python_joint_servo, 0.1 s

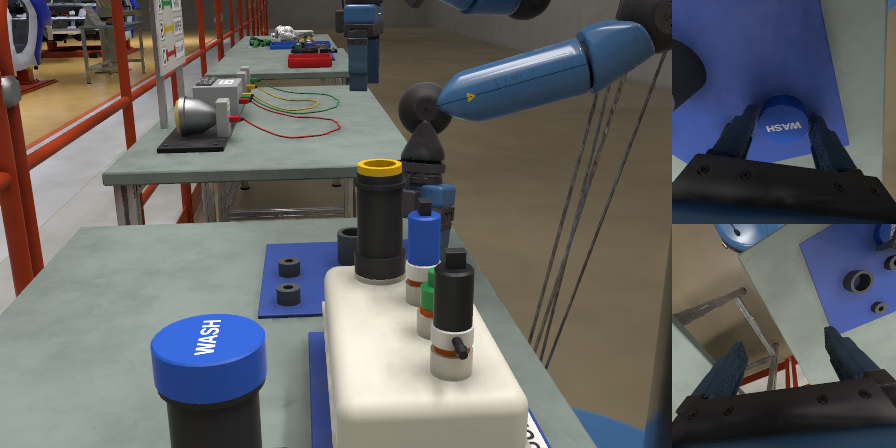R joints -34 18 94 0 -112 34, 460 39 254, 0 0 -100, 0 100 0, 94. L joints 10 -12 87 -10 -70 65, 343 299 21, 6 18 -98, -95 31 0, 65. Torso joints 845. Base. Camera 219 1256 400, 22 -92 -31, -97 -23 -2
right.servo_j([-0.591, 0.320, 1.643, 0.000, -1.962, 0.591])
right.gripper.move(0.094)
left.servo_j([0.172, -0.217, 1.519, -0.178, -1.221, 1.140])
left.gripper.move(0.065)
torso.move(0.845)
base.move(0.000, 0.000, 0.000)

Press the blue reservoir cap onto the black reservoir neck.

right.servo_j([-0.591, 0.320, 1.642, 0.000, -1.962, 0.591])
left.servo_j([0.168, -0.215, 1.508, -0.180, -1.211, 1.147])
left.gripper.move(0.032)
